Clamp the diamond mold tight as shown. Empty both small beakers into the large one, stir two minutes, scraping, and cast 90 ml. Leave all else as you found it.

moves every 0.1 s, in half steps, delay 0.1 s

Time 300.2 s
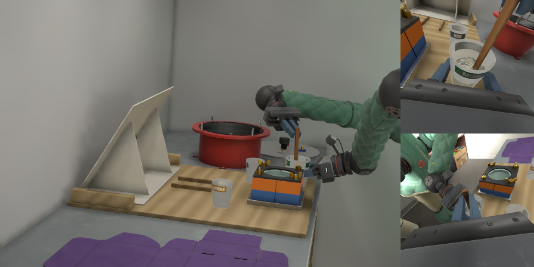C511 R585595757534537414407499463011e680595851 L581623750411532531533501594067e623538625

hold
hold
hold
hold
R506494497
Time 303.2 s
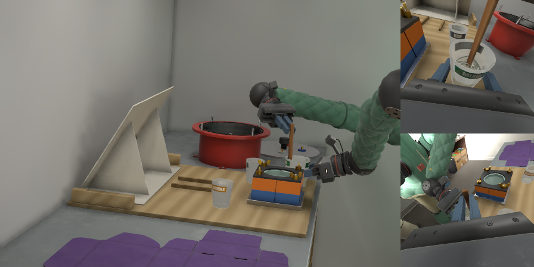C511 R579591756534536413407500463011e674597849 L581623750411532531533500594067e623539625

R576490496
R566492453
R542492423
R502494415
R464494425e423522475
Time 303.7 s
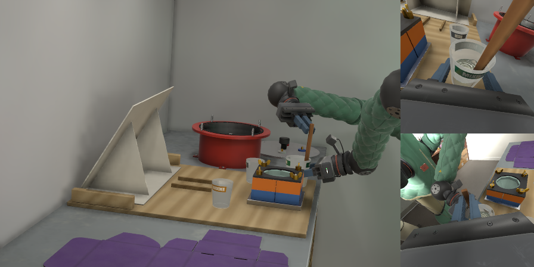C511 R592590748534537414407499463011e685593852 L581623749411532531533500594067e623539624

R436492468e423520472
R424490515e438516475
R443492559e470510488
R475492579
R518492576
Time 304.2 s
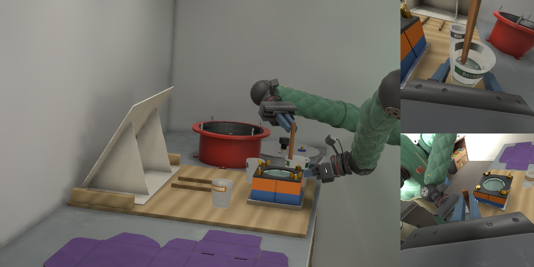C511 R577589750535536413407500463011e671596847 L581623750411532531533500594067e623539625

R553492557
R575494518
R580494475
R553496434
R520496411
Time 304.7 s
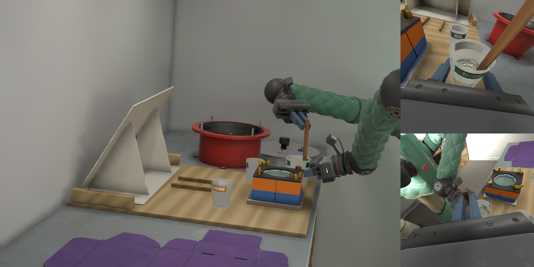C511 R591588755534537413407498463011e685592852 L581623749411532531533501594067e623538625

R478496417
R443496447
R428496496
R431496542e452510481
R461496574
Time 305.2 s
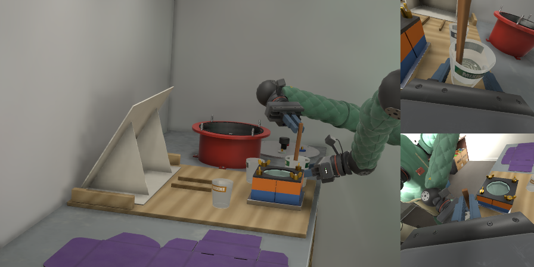C511 R581588744535536414407500463011e672597848 L581623750411532531533500594067e623539625

R497496583
R539498566
R570498535
R579498488
R569498450
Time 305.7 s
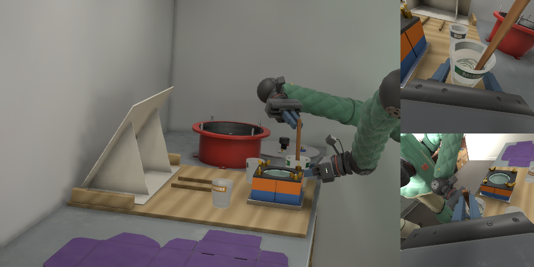C511 R586588759534536413407499463011e681594851 L581623750411532531533501594067e624539625

R535500419
R499500407
R458502431
R429500475
R427500526e443514478
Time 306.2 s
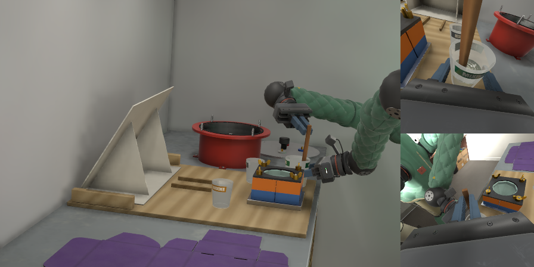C511 R587589742535537414407500462011e677595850 L581623749411532531533500594067e623539625

R444500563
R484498579
R522500578
R556500549
R575502509
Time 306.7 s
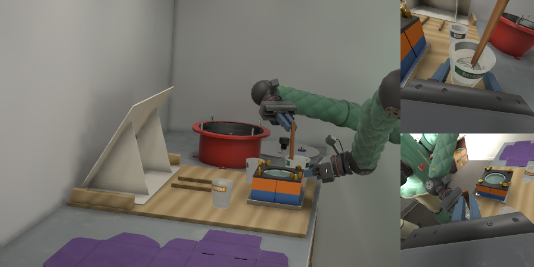C511 R580590759534536413407499463011e676595849 L581623750411532531533500594067e623539625

R570502463
R550502429
R513502415
R475504420
R444504457
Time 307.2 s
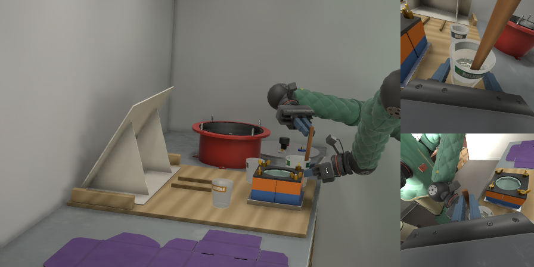C511 R591591746534537414407499463011e683593852 L581623749411532531533500594067e623539624

R428502502
R440500547e467508488
R468500572
R506498576
R540500565
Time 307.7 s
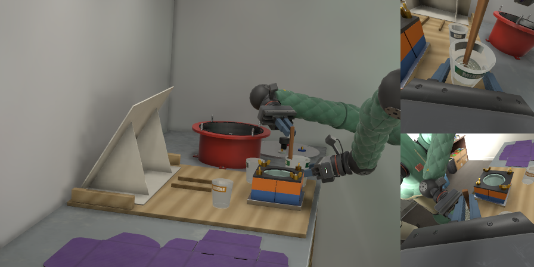C511 R578593753534536413407500463011e673596848 L581623750411532531533500594067e623539625

R564500526
R575500487
R559500446
R530502421
R491502421
